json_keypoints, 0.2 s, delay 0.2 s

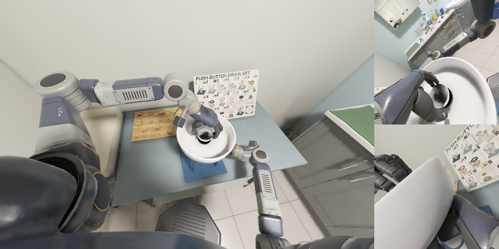R 403 6 138, -42 90 -14, 91 42 0, 13, tips 15 28 124, 15 67 125, 7 45 62, -10 43 56, -22 42 51. L 403 12 234, 0 0 -100, -11 99 0, 66, tips 15 -6 124, 24 -87 125, 6 -87 125, -10 -40 64, -21 -39 59. Base. Head 13 52. Camera 107 18 660, 60 14 -79, 23 -97 0
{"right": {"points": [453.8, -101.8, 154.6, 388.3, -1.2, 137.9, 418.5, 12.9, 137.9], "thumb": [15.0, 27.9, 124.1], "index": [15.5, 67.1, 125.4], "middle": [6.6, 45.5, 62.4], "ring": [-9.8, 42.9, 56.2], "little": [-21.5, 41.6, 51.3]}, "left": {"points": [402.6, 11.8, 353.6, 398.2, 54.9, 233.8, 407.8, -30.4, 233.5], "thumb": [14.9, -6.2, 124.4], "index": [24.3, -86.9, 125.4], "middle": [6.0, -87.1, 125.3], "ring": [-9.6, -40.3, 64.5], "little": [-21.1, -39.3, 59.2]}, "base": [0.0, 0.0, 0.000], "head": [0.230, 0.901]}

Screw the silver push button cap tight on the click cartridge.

{"right": {"points": [453.6, -101.3, 154.4, 393.9, 2.0, 137.7, 412.4, 10.7, 137.7], "thumb": [18.8, 63.5, 108.7], "index": [21.2, 32.2, 109.3], "ring": [-10.0, 42.6, 55.9], "little": [-21.8, 41.6, 51.6]}, "left": {"points": [401.2, 11.1, 353.4, 373.2, 44.3, 233.6, 429.3, -20.8, 233.2], "thumb": [14.8, -6.1, 124.4], "index": [24.3, -87.0, 125.4], "middle": [6.0, -87.3, 125.3], "ring": [-9.6, -40.3, 65.4], "little": [-20.9, -39.4, 59.7]}}
